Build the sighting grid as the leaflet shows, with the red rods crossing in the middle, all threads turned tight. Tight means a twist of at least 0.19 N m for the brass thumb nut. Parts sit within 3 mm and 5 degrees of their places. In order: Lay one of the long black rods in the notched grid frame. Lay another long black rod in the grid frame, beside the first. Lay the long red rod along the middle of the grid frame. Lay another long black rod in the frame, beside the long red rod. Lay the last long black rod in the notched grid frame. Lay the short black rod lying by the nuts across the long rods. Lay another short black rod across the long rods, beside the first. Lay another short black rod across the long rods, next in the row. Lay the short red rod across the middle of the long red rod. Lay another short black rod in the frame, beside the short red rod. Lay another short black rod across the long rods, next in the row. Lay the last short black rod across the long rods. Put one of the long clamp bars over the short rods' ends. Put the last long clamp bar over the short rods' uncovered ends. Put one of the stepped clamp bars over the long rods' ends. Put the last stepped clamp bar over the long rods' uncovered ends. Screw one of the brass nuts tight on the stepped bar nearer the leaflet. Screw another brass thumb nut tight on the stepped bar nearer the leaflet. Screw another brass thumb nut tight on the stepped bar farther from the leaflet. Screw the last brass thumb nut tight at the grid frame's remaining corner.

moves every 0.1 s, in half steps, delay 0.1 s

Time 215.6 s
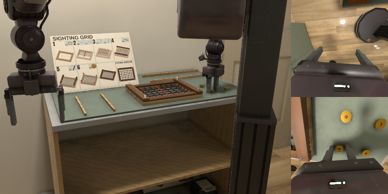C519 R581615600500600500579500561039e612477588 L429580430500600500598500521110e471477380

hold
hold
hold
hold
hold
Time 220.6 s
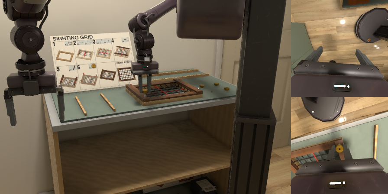C519 R499602556501600500402501480024e542503608 L429581429500600500598500521110e471477379

R501504502
R501504502
R502504499
R502504499
hold
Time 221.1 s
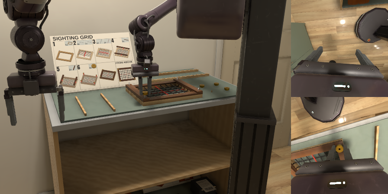C519 R499603555500600499402500480024e541504608 L429581430500600500598500521110e471477379

hold
R503500501
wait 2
R502502499
R502506499
R502508499
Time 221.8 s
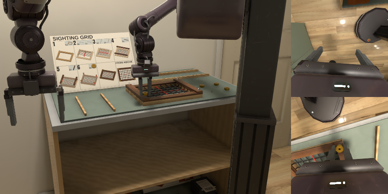C519 R499604556500600499402500480024e541504608 L429581430500600500598500521110e471477379

R502508499500508500500
R502504499500548500500
R502502499500590500500
R502502499500610500500
R502502499502616499500
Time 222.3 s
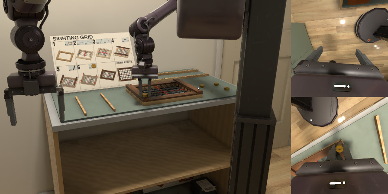C519 R499605555500600499401500514024e542506608 L429581430500600500598500521110e471477379

R503502501502616499500e496506497
R503502501500616500500
R503502501500616500500
R503502501500614500500
R503502501500614500500
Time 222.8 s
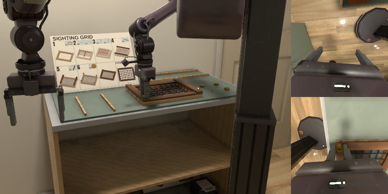C519 R498606556500600500466500594024e543507608 L429581429500600500598500521110e471477379

R503502501499616498500
R503502501499616498500
R503502501500616500500
R504502498502616499500e497506499
R504502498501614497500
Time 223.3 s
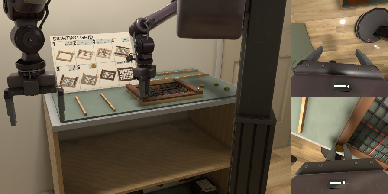C519 R498606556500600499566500575024e546510607 L429581429500600500598500521110e471477379

R504502498500614500500
R504502498500616500500
R504502498499616498500
R504502498500614500500
R504502498500614500500
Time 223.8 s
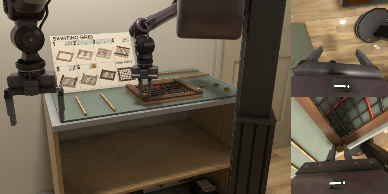C519 R499606556500600500597500477024e547512607 L429581430500600500598500521110e471477379

R504502498499616498500e496506495
R502502499499616498500
R502502499499616498500
R502502499500616500500
R502502499500616500500
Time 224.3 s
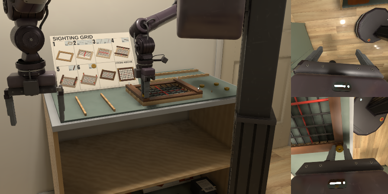C519 R499606556500600500526500404024e548513606 L429581429500600500598500521110e471477379

R502502499500614500500
R502502499500606500500
R502502499500568500500
hold
hold
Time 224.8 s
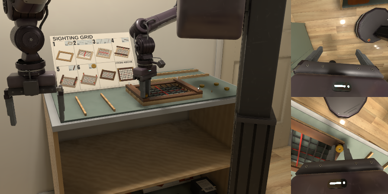C519 R499606556500600500439500421024e550516605 L429581429500600500598500521110e471477379

hold
R502502499500500500510
R502502499500500500508
hold
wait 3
R502500499500474500500
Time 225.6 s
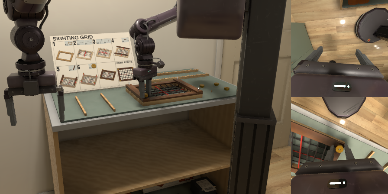C519 R499606556500600500437500422032e550516605 L429581430500600500598500521110e471477379

R500498500500428500500e488492503
R500498500500396500500
R501498502500388500500
R503500501500386500500
R503498501498384501500
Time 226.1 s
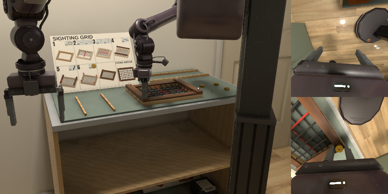C519 R499606556500600500500500400032e548514606 L429581429500600500598500521110e471477379

R502498499498384501500
R502498499500384500500e487490501
R502500499500384500500
R500500500500386500500
R503498501499386503500
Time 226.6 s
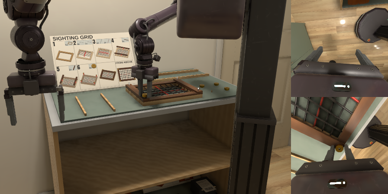C519 R499606556501600500589499454032e546512606 L429580430500600500598500521110e471476379

R503498501499384503500
R503498501500384500500
R502500499500384500500
R502500499498386501500e490490502
R500498500498386501500
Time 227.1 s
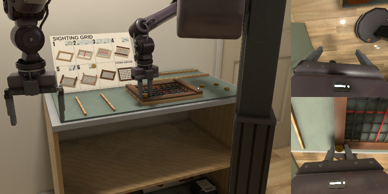C519 R499606556501600500582500557032e545511607 L429581430500600500598500521110e471477379

R503498501501384502500
R503498501501384502500
R503498501500384500500
R502498499498384501500
R502500499498386501500e489488501
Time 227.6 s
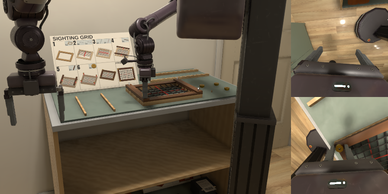C519 R499606556500600500487500599032e544508607 L429581430500600500598500521110e471477379

R502500499500386500500
R502498499500384500500
R503498501498384501500
R503498501498410501468
R503500501500458500500
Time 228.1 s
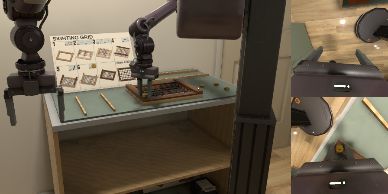C519 R499606556500600500406501534032e542506608 L429581429500600500598500521110e471477379

R502500499500490500500
hold
hold
hold
hold
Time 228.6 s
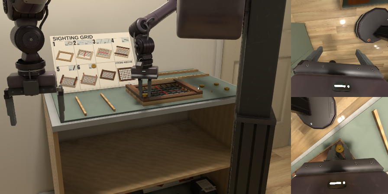C519 R499606556501600499401501516025e542506608 L429581430500600500598500521110e471477379

hold
R503498501500526500500
R503498501500574500500
R503498501502606499500
R503498501502616499500
R502498499502618499500e497504499
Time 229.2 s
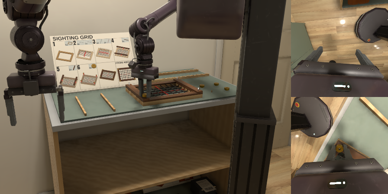C519 R499606556500600499419501559024e543507608 L429581429500600500598500521110e471477379

R502498499502618499500
R502498499500618500500
R502498499500616500500
R502498499502616499500
R502498499502618499500
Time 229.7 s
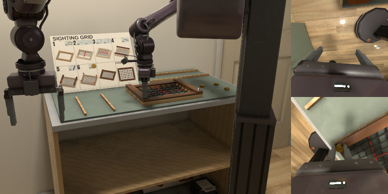C519 R499606556500600499517501599024e544509607 L429581430500600500598500521110e471477379

R502498499500618500500
R502498499500618500500e499504498
R502498499502618499500
R502498499500618500500
R502498499499618498500
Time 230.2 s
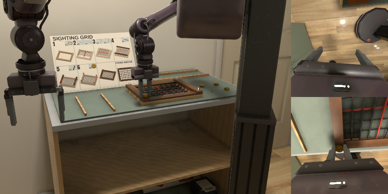C519 R499606556500600500596500528024e546510607 L429581430500600500598500521110e471477379

R502498499499618498500
R502498499500618500500
R502498499502616499500
R502498499499618498500e496506497
R502498499500618500500
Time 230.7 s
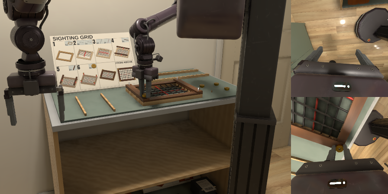C519 R499606556500600500568500427024e548513606 L429581430500600500598500521110e471477379

R502498499500618500500
R502498499500618500500
R502498499500618500500
R502498499500618500500
R502498499500592500500e496502497
